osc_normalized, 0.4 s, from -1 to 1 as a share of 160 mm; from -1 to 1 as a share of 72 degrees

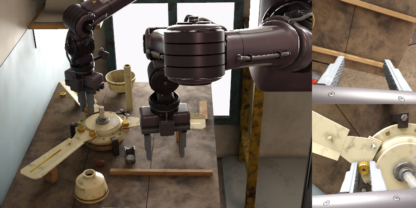R 595 -145 77, 0 0 -100, -86 52 0, 19. L 347 169 142, 0 -1 -100, -98 -18 0, 67. Base. Camera 290 1168 861, 6 -86 -50, -100 -6 -3

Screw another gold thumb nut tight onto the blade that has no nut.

[0.000, 0.000, 0.000, -0.001, -0.001, -0.638, 0.82, 0.000, 0.000, 0.000, 0.000, 0.000, 0.000, -0.22, 0.000, 0.000, 0.000]
